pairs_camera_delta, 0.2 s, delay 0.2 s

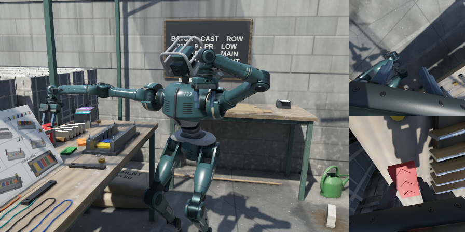R -760 48 1617, -8 99 -12, 98 5 -20, 48. L 130 -48 1169, -2 98 22, -91 7 -41, 64. Base. Camera 475, 2 -98 -21

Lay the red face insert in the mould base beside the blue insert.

R: position x=+38 y=-66 z=-59 rotation rx=+0.1 ry=-11.3 rz=-2.4 grip=-10 | L: position x=+0 y=+0 z=+0 | base forward=+0 left=+0 turn_left=+0.0
